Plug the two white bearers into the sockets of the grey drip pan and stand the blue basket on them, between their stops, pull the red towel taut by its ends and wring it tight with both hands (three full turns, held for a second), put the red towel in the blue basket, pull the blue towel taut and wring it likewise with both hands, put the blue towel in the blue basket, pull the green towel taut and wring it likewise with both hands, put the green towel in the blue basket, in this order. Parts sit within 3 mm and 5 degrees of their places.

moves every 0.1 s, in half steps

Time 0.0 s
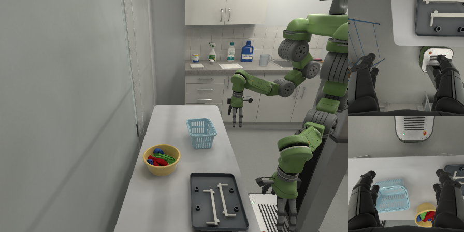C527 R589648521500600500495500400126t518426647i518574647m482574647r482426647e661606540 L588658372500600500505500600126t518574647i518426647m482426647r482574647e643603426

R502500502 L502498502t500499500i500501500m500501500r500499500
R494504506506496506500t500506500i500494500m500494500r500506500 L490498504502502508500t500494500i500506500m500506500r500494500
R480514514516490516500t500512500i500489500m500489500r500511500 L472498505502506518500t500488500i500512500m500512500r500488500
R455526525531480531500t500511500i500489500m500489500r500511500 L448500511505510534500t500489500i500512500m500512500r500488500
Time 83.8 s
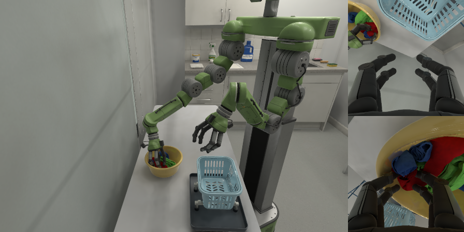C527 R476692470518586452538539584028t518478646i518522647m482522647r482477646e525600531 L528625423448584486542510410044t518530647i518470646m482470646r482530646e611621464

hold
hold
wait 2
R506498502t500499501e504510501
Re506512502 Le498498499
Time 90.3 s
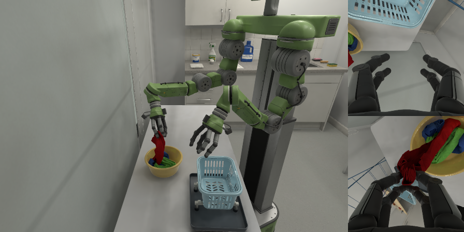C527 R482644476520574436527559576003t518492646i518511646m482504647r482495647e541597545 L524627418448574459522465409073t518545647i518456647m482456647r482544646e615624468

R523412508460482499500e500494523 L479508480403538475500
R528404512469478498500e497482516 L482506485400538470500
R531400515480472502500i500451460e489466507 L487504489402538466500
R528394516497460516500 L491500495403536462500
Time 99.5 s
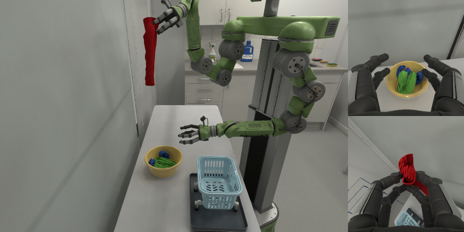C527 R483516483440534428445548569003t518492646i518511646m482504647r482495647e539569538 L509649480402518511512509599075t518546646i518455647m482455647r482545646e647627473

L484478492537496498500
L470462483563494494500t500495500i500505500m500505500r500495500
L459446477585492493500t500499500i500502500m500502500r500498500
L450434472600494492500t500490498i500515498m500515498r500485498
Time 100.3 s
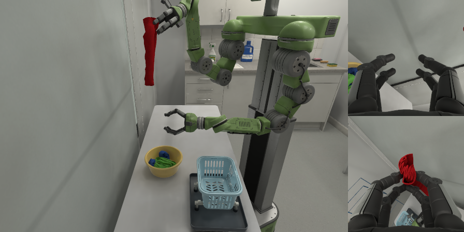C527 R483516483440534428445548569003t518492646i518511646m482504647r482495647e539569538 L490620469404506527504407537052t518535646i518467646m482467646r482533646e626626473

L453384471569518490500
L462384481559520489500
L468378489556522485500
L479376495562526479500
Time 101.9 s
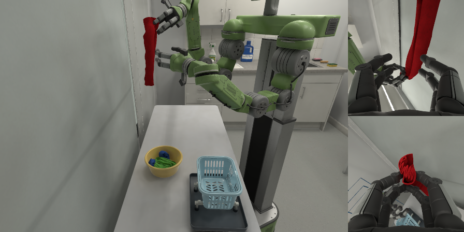C527 R483516483440534428445548569003t518492646i518511646m482504647r482495647e539568538 L492542467444487582418500443060t518538647i518462647m482462647r482538646e584591449

hold
hold
hold
hold
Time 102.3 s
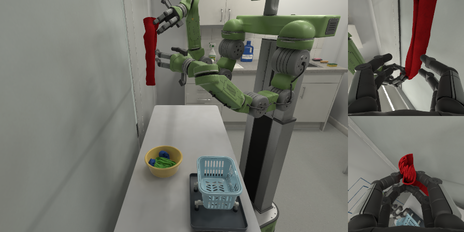C527 R483516483440534428445548569003t518492646i518511646m482504647r482495647e539568538 L492542467444487581418500443060t518538647i518462647m482462647r482538646e584591449

L492498499500508500500t500503500i500497500m500497500r500503500
L482496496502514501500
L471496492502520501500
L463496491500526500500
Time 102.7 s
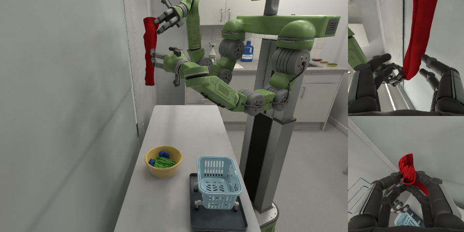C527 R483516483440534428445548569003t518492646i518511646m482504647r482495647e539569538 L488541466454486588412500453065t518541647i518460647m482460647r482540646e578587445

L459494490499528502500
L461492491499528502500
L465492492500524500500
L472490497500522500500
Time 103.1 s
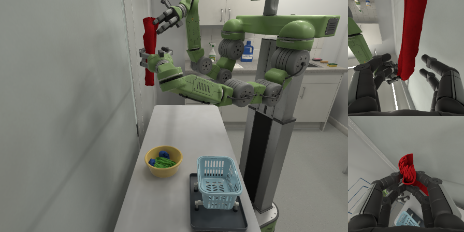C527 R483516483440534428445548569003t518492646i518511646m482504647r482495647e539569538 L479540464472485595404500472065t518541647i518460647m482460647r482541646e564574439

L480492497500516500500
L490492499500508500500
L497496501498504499500
hold
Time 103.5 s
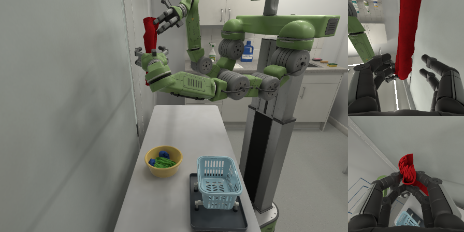C527 R483516483440534428445548569003t518492646i518511646m482504647r482495647e539568538 L477539463479486597402500479065t518541647i518460647m482460647r482541646e557566437

hold
hold
hold
hold
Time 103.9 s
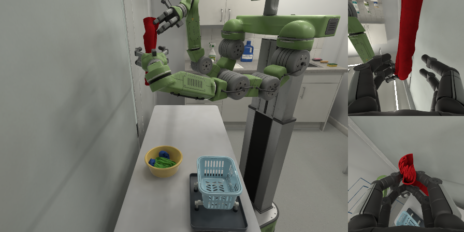C527 R483516483440534428445548569003t518492646i518511646m482504647r482495647e539568538 L477539463479486597402500479065t518541647i518460647m482460647r482541646e557565437

hold
L504498501
hold
hold
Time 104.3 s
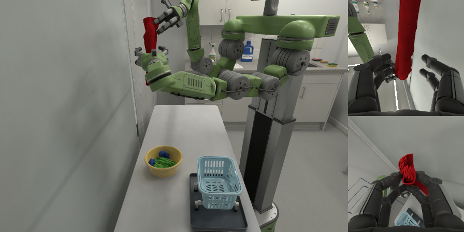C527 R483516483440534428445548569003t518492646i518511646m482504647r482495647e539568538 L477539463479486597402500479065t518541647i518460647m482460647r482541646e557565437

hold
hold
hold
hold
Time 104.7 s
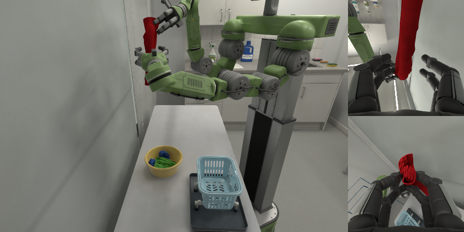C527 R483516483440534428445548569003t518492646i518511646m482504647r482495647e539568538 L477539463479486597402500479065t518541647i518460647m482460647r482541646e557565437

hold
hold
hold
hold
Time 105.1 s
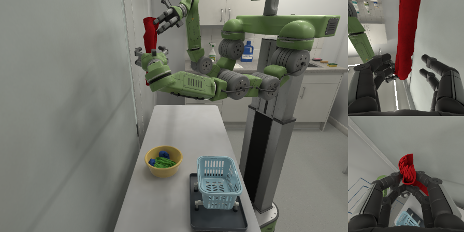C527 R483516483440534428445548569003t518492646i518511646m482504647r482495647e539568538 L477539463479486597402500479065t518541647i518460647m482460647r482541646e557565437

hold
hold
hold
hold
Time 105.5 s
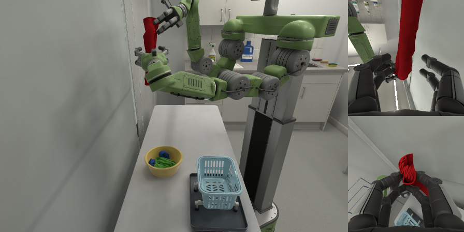C527 R483516483440534428445548569003t518492646i518511646m482504647r482495647e539568538 L477539463479486597402500479065t518541647i518460647m482460647r482541646e557565437

hold
hold
hold
hold
L502494511t500499500i500501500m500501500r500499500
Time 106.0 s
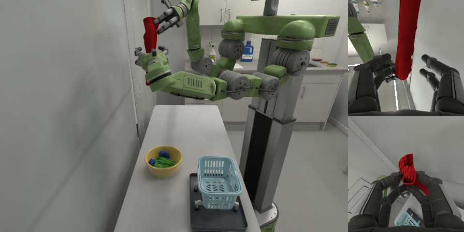C527 R483516483440534428445548569003t518492646i518511646m482504647r482495647e539568538 L477539463479486597402500479065t518541647i518460647m482460647r482541646e557565437

L500488523t500495500i500505500m500505500r500495500
L498484531500498500500
L497482535t500495500i500505500m500505500r500495500
L497482533t500499500i500501500m500501500r500499500
